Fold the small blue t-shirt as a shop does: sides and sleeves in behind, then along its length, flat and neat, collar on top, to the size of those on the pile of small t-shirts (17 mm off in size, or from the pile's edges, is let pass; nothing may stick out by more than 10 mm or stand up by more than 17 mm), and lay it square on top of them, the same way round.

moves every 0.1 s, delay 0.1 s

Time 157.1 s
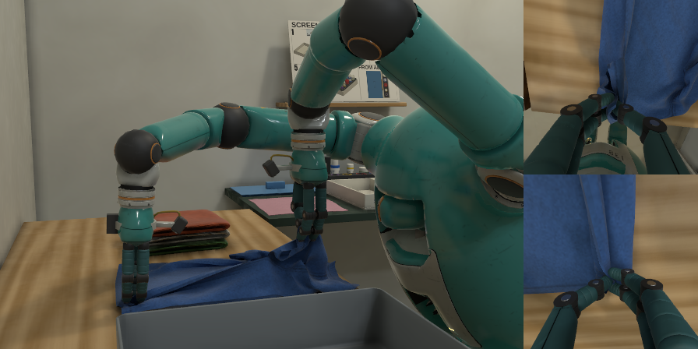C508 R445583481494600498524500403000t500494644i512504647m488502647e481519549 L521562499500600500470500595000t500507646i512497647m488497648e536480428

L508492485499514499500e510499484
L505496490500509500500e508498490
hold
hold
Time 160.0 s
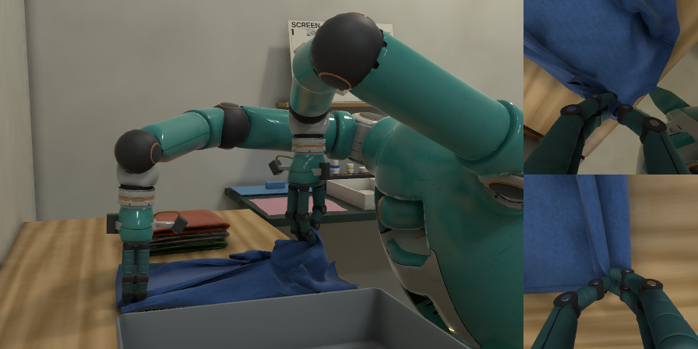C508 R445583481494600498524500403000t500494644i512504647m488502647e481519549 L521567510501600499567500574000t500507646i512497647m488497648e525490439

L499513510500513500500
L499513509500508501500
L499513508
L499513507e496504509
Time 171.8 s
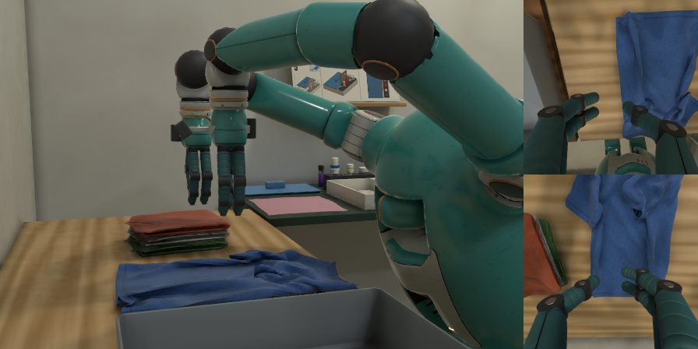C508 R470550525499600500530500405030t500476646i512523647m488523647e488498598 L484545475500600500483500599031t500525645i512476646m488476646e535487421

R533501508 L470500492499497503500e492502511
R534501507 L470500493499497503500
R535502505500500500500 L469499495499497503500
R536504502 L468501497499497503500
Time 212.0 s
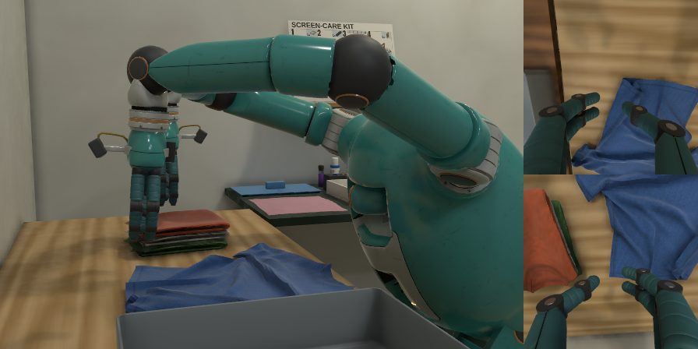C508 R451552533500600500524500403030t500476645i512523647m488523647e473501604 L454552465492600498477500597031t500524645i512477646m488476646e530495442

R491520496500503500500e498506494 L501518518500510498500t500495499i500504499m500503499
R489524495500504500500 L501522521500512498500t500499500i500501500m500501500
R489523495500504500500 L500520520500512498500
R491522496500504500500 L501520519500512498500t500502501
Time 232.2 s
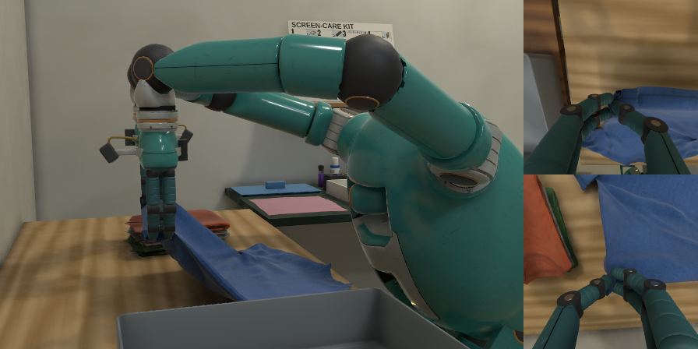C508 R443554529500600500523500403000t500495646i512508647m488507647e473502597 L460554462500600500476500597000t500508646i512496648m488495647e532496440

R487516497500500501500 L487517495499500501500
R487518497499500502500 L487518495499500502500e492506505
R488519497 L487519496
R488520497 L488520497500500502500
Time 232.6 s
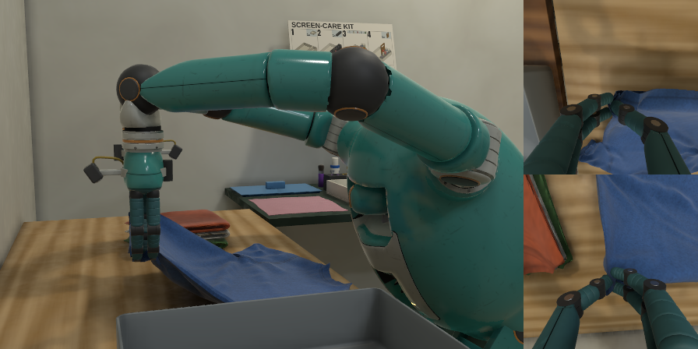C508 R438561528499600500523500403000t500495646i512508647m488507647e472507595 L455561460499600499476500597000t500508646i512495648m488495647e528500442

R488520497500500502500 L489520497499500502500
R489519498 L489519497499500502500
R491518499499500502500e498507498 L491518497
R493517499499500502500e499505499 L492516498500500502500
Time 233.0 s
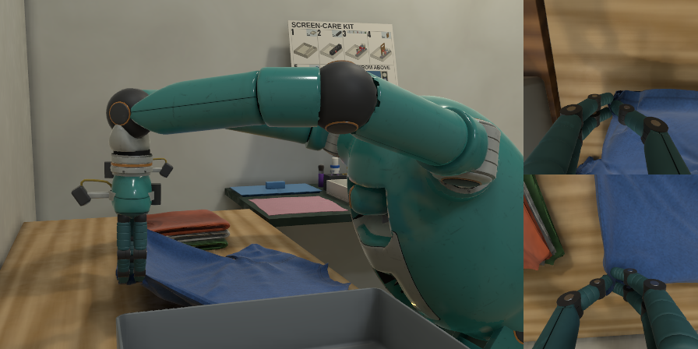C508 R433570527497600499523500403000t500495646i512508647m488507647e471511593 L450570458497600499476500597000t500508646i512495648m488495647e525504443

R494516498499500502500 L494516498499500502500
R494515498 L494515498499500502500
R494513499499500502500 L494513499
R495512499 L495512499500500502500
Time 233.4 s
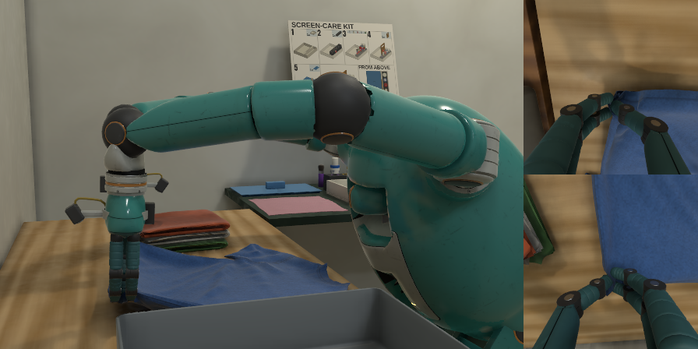C508 R430576526494600498523500403000t500495646i512508647m488507647e471514592 L447576458494600498476501597000t500508646i512495648m488495647e523508444

R497511499 L497510499
R497509499 L497509499
R497508499 L497509500
R497507500 L497507500
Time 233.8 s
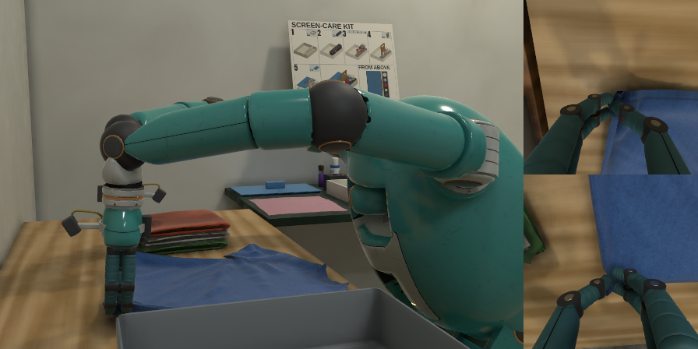C508 R429580526494600498523499403000t500495646i512508647m488507647e471517591 L446580458493600498476500597000t500508646i512495648m488495647e522510444

R498506500 L498505499
R499505500 L499505499
hold
hold
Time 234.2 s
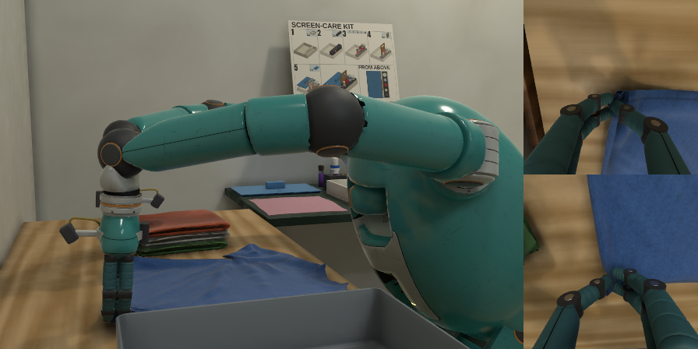C508 R428582526493600498523499403000t500495646i512508647m488507647e471518591 L445582457493600498476500597000t500508646i512495648m488495647e522511444

R500500500
hold
L500501500
L500504500
L500507499
L500507499
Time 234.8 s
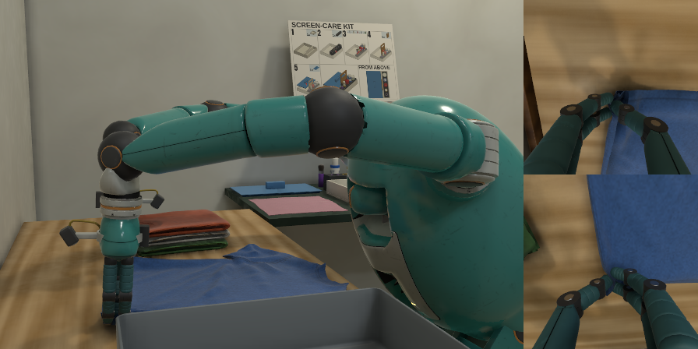C508 R428582526493600498523499403000t500495646i512508647m488507647e471518591 L445584457493600498476500597000t500508646i512495648m488495647e522512444

L501505498t500482491i500516492m500512494
L501503498t500490494i500508495m500505496
L501501498t500504498i500493498m500492499
L501501497t500515500i500483499m500483500
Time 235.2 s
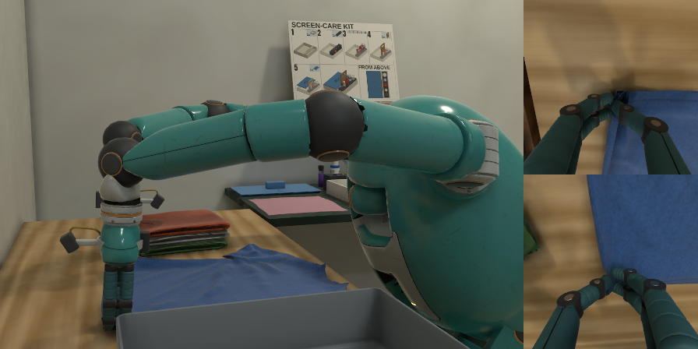C508 R428582526493600498523499403000t500495646i512508647m488507647e471518591 L446585457493600498476500597000t500509645i512494647m488494646e522513444

L501500496t500516500i500482499m500482500
L501500496m500488501
L501500497i500494500
L501500497t500501500
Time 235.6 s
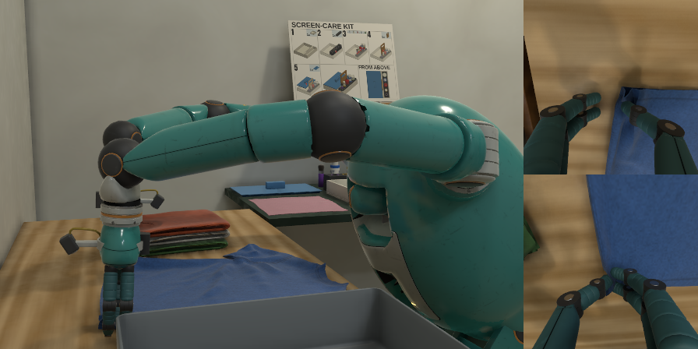C508 R428582526493600498523499403000t500495646i512508647m488507647e471518591 L446585455493600498476500597030t500524645i512477646m488477647e522513443

L501500497
L501500497
L501500497
L501496498
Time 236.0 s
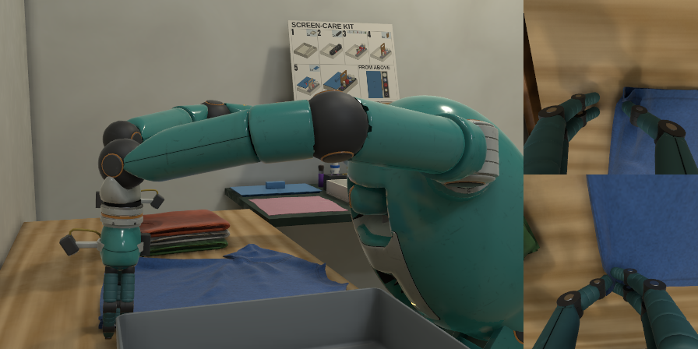C508 R428582526493600498523499403000t500495646i512508647m488507647e471518591 L446585454493600498476500597030t500524645i512477646m488477647e523513442

L502491498
L502485499
L502479499
L502474500
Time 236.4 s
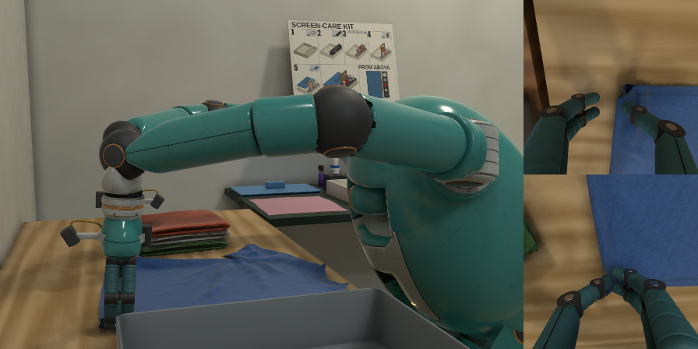C508 R428582526493600498523499403000t500495646i512508647m488507647e471518591 L447579453493600498476500597030t500524645i512477646m488477647e524510441

L503475500
L502484500
hold
L500499500
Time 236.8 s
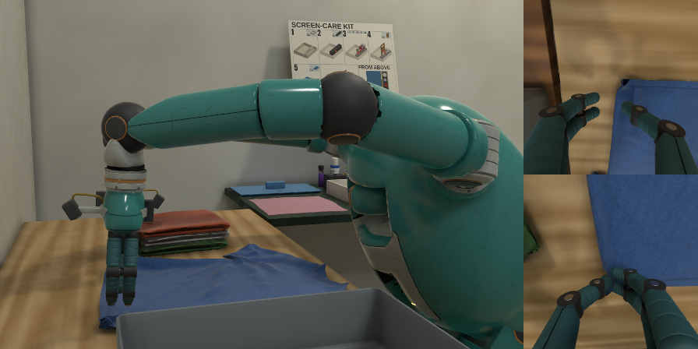C508 R428582526493600498523499403000t500495646i512508647m488507647e471518591 L448572453493600498476500597030t500524645i512477646m488477647e525507441

hold
hold
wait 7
L508485508500499499500e505487500
L517469517501498498500e509477499
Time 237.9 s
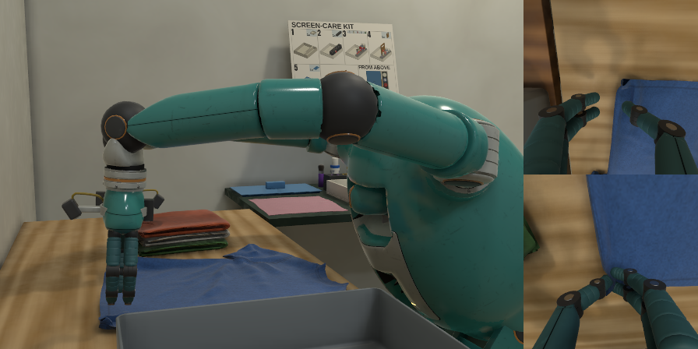C508 R428582526493600498523499403000t500495646i512508647m488507647e471518591 L449572453493600498476500597030t500524645i512477646m488477647e526505441

L521462522501498498500
L520466523501498497500
L518470523501497497500
L518473525501497497500
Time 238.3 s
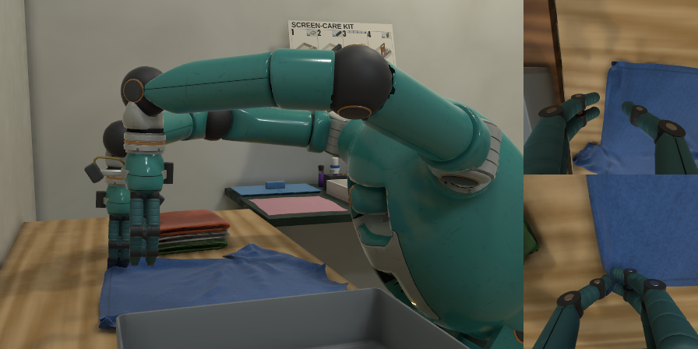C508 R428582526493600498523499403000t500495646i512508647m488507647e471518591 L457557463496600499473500596030t500524645i512477646m488477647e531496441

L518476526501498497500
L517480527501498498500
L516484527
L516487529
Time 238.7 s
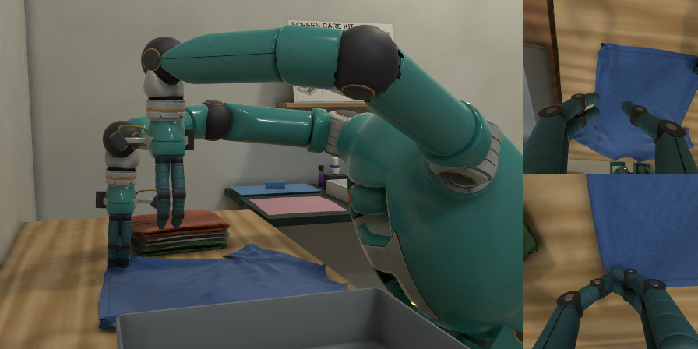C508 R428582526493600498523499403000t500495646i512508647m488507647e471518591 L465547474499600500470500595030t500524645i512477646m488477647e533490442

L515488530
L514488532e500487510
L514490534
L513492535
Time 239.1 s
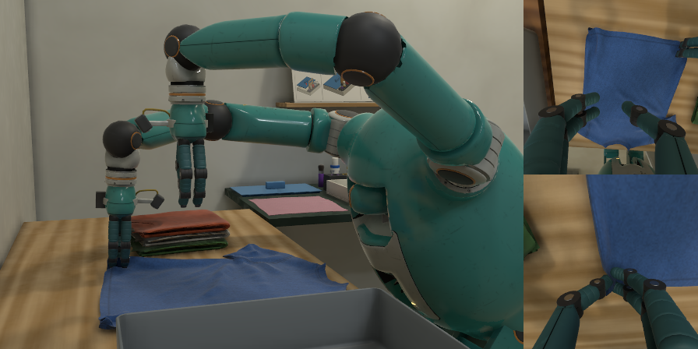C508 R428582526494600498523499403000t500495646i512508647m488507647e471518591 L471542487499600500470500595030t500524645i512477646m488477647e533485446

L512494536
L511497534
L507498522
hold
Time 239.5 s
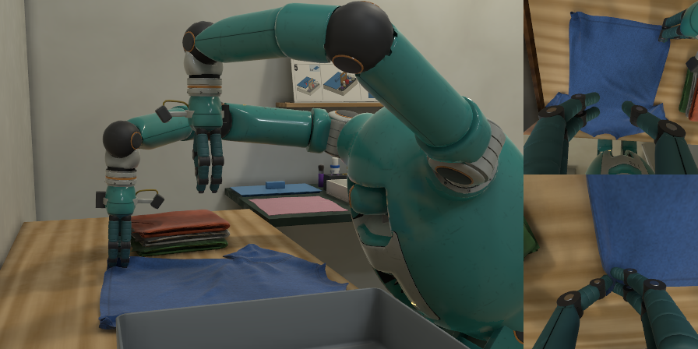C508 R428582526493600498523499403000t500495646i512508647m488507647e471518591 L476540501499600499470500595030t500524645i512477646m488477647e531483451

L500500500
hold
L501501503
L507503517500497500500
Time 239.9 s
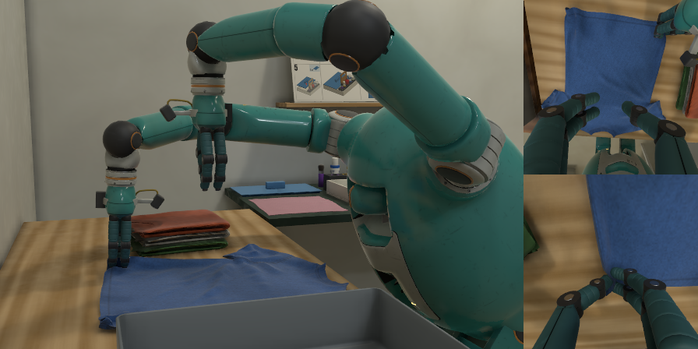C508 R428582526493600498523499403000t500495646i512508647m488507647e471518591 L476540502500600500470500595030t500524645i512477646m488477647e531483451

L513505533500494500500e495492515
L516507540500493500500e494490520
L516508539500493500500e493492521
L515510537501493500500e492495520
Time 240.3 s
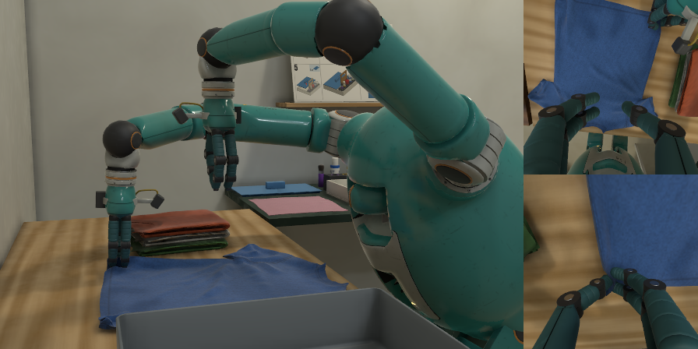C508 R428582526494600498523499403000t500495646i512508647m488507647e471518591 L482542515500600499462500592030t500524645i512477646m488477647e528479459

L513511536501493500500e492496521
L512513534501493500500e491497522
L512514532500493499500
L511515531500494500500
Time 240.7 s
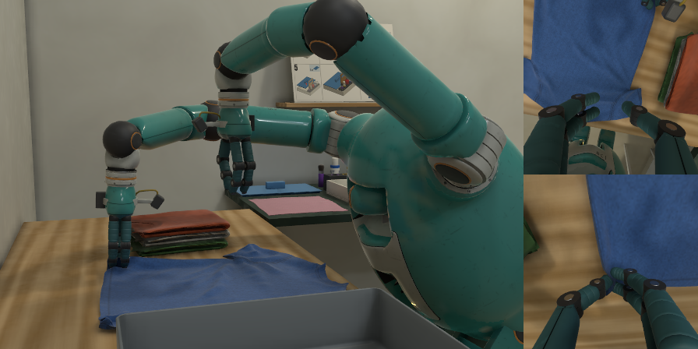C508 R428582526493600498523499403000t500495646i512508647m488507647e471518591 L488547530500600500452500588030t500524645i512477646m488477647e524478468

L509517529501494500500
L508518528501494500500
L508521527500494500500
L508523526500495500500
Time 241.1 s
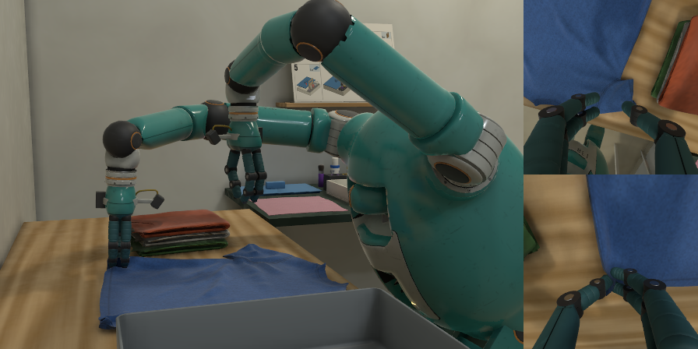C508 R428582526493600498523500403000t500495646i512508647m488507647e471518591 L492555543500600500445500583030t500524645i512477646m488477647e520479478

L507525524500495500500
L506527522501494500500e493506523
L505526520501494500500
L503516512
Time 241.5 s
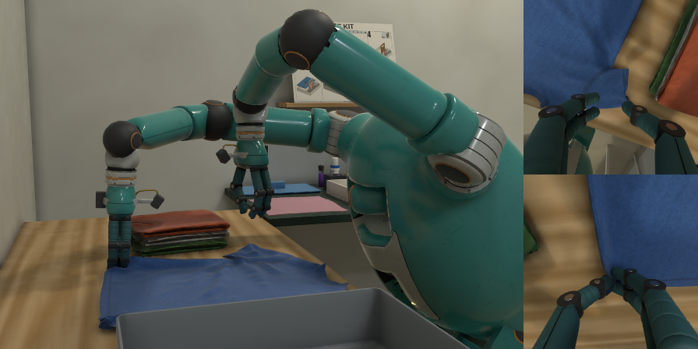C508 R428582526493600498523500403000t500495646i512508647m488507647e471518591 L495566553500600500438500578030t500524645i512477646m488477647e517482488

L501506504
hold
L500500500
L500501501
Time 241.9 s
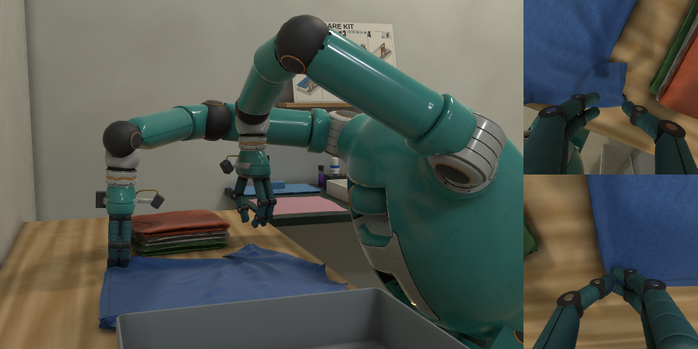C508 R428582526493600498523499403000t500495646i512508647m488506647e471518591 L495569555500600500436500577030t500524645i512477646m488477647e516483489

L499507506500505500500
L499514511500509500500
L499517514500512500500
L499516513500512500500
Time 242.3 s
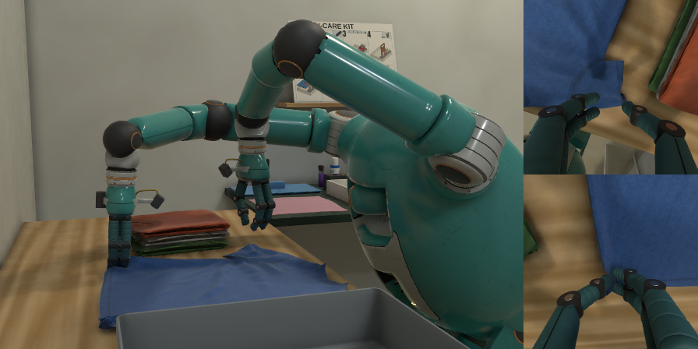C508 R428582526493600498523499403000t500495646i512508647m488506647e471518591 L495572558500600500443500582030t500524645i512477646m488477647e514487493

L499514509500512500500
L499513506500511500500
L499512504500507501500
L500511503500503501500
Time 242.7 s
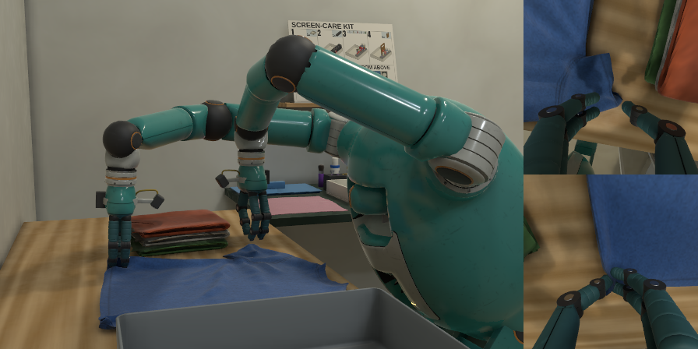C508 R428582526493600498523500403000t500495646i512508647m488506647e471518591 L494579562500600500458500591030t500524645i512477646m488477647e512491496

L500511501500501500500
L500510501500501500500
L500509501500501500500
L500509500500501500500
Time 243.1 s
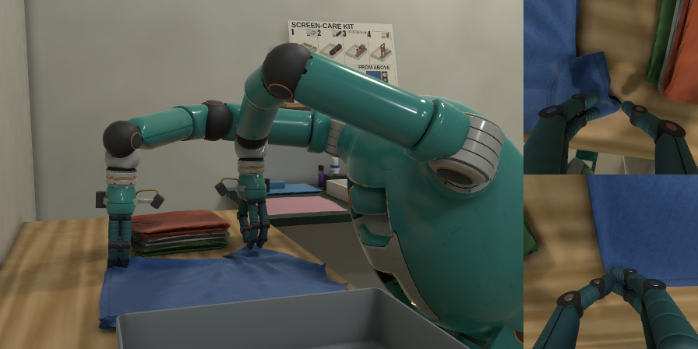C508 R428582526493600498523499403000t500495646i512508647m488506647e471518591 L494583563500600500460500592030t500524645i512477646m488477647e511494497

L499508500500501500500
L500506500500502500500
L500503500
hold
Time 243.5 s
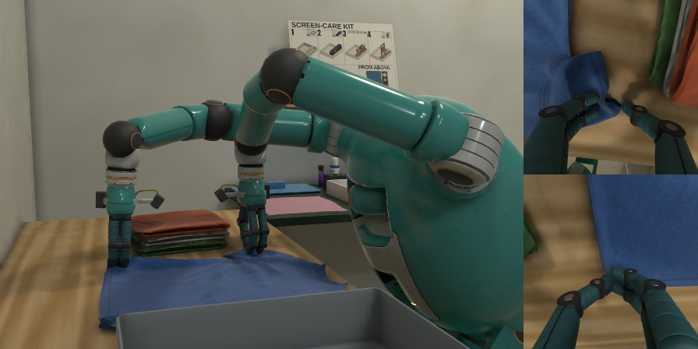C508 R428582526493600498523499403000t500495646i512508647m488506647e471518591 L494586563500600500462500592030t500524645i512477646m488477647e510495497

hold
Lm500499500
Lt500496500i500505500m500505500
hold
Lt500496500
Lt500496500i500505500m500505500
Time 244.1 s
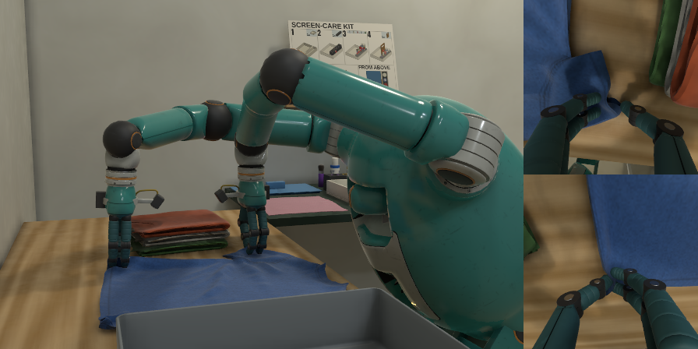C508 R428582526493600498523499403000t500495646i512508647m488506647e471518591 L494586563500600500462500592023t500521645i512480646m488481646e510495497

Lt500496500m500505500
Lt500496500i500505500m500505500
Lt500496500i500505500m500505500
Lt500496500m500505500
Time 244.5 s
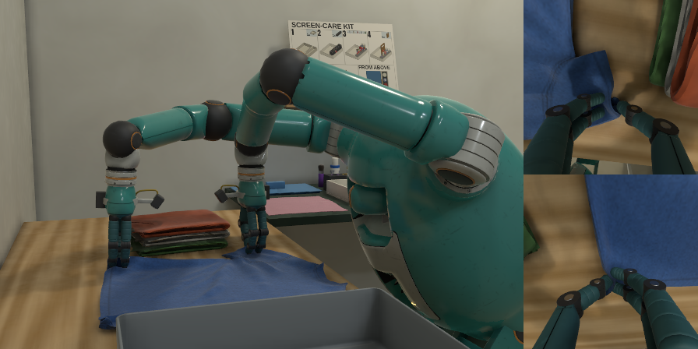C508 R428582526493600498523499403000t500495646i512508647m488506647e471518591 L494586563500600500462500592014t500516645i512485646m488486646e510495497

Lt500496500i500505500m500505500
Lt500496500i500505500m500505500
Lt500496500i500505500m500505500
Lt500496500i500505500m500505500
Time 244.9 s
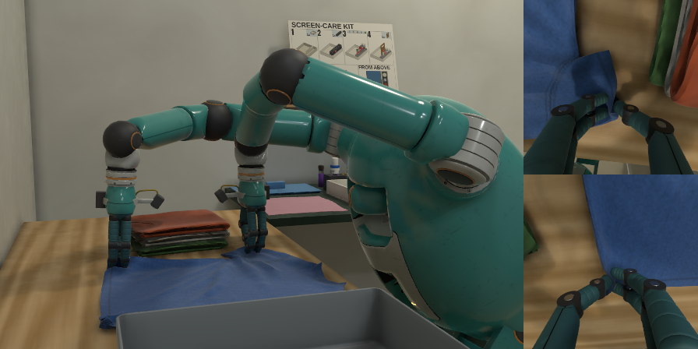C508 R428582526493600498523499403000t500495646i512508647m488506647e471518591 L494586563500600500462500592004t500512645i512490647m488491647e510495497

Lt500495500i500505500m500505500
Lt500495500i500505500m500506500
Lt500494500i500506500m500506500
Lt500498499i500504499m500502499
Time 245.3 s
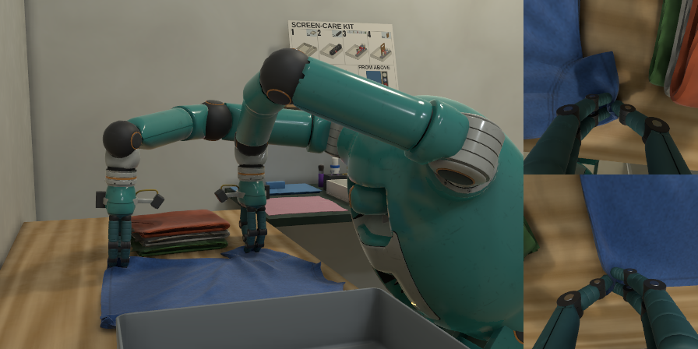C508 R428582526493600498523499403000t500495646i512508647m488506647e471518591 L494586563500600500462500592000t500509647i512494647m488494648e510495497

Lt500491496i500507497m500508497
Lt500484492i500512494m500513494
Lt500480490i500515493m500517492
hold
Lm500515493
hold
L500501499
hold
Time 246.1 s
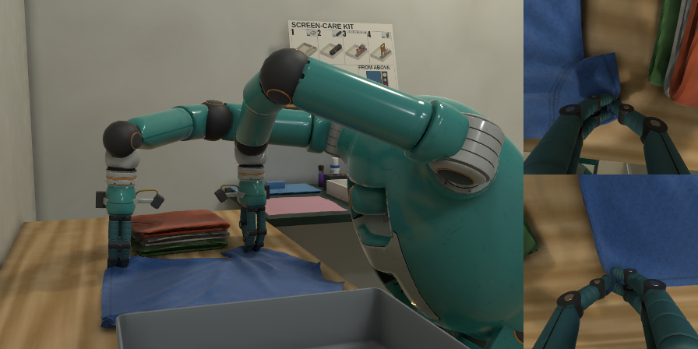C508 R428582526493600498523499403000t500495646i512508647m488506647e471518591 L494586562500600500462500592000t500508646i512496647m488495647e510495497

L500501499
hold
L501501499
hold
L500500499
hold
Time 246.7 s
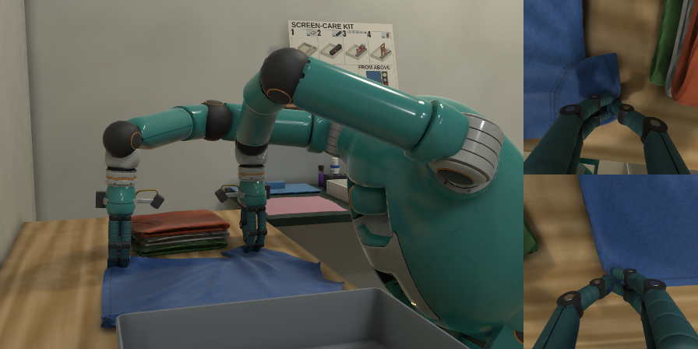C508 R428582526493600498523499403000t500495646i512508647m488506647e471518591 L494585562500600500462500592000t500508646i512496647m488495647e510495497

hold
L500501500
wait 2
R500499499 L500495499
R500498499 L501490499
R500496498500499500500 L501487498500501500500
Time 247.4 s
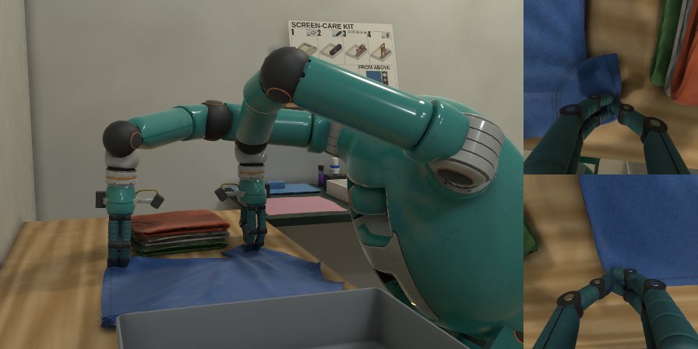C508 R428582526493600498523499403000t500495646i512508647m488506647e471518591 L494583562500600500462500592000t500508646i512496647m488495647e511494496

R501496498 L501487497
R501497498 L501487496500501500500
R501497498500499500500 L501487495500502500500
R500497498 L501487495
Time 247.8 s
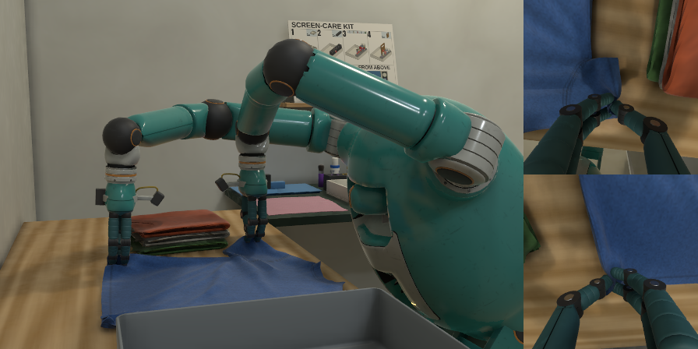C508 R428580525494600498525499403000t500495646i512508647m488506647e471517590 L495578560500600500464500593000t500508646i512496647m488495647e512491493

R500496497 L501487494500501500500
R501496497 L502488494500501500500e505490493
R501496497 L502487493
R501495496 L502487491500501500500
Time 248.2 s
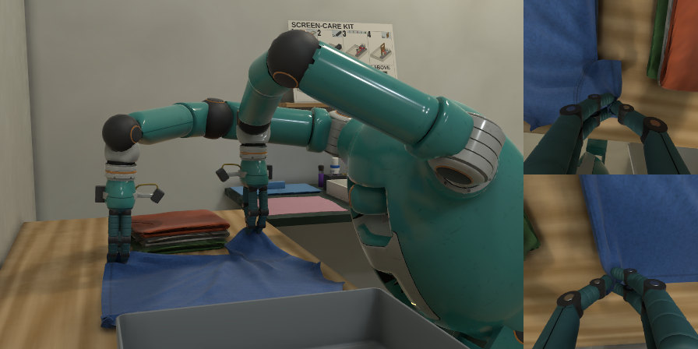C508 R429579524494600498525499403000t500495646i512508647m488506647e471517589 L496572557500600500465500594000t500508646i512496647m488495647e514487490

R501495495 L503487490
R501495495 L503487488500501500500
R502496495 L504488487500502499500
R502496495 L504489487
